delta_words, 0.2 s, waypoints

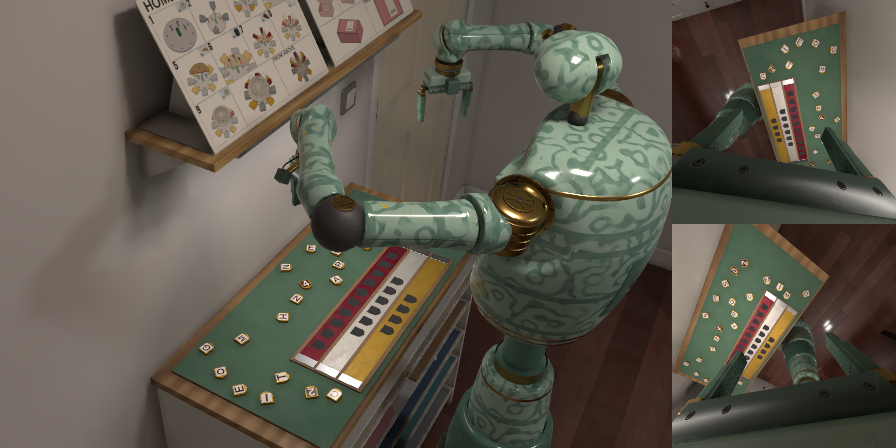R 306 919 1692, 1 100 0, 96 -1 29, 110. L -22 918 1239, 0 100 0, -56 0 83, 110. Base. Camera 1407, 2 61 80, 100 -3 0

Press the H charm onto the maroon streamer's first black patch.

R down 20 near 1 tipaway 0 L right 1 down 20 tipaway 0 B500500500
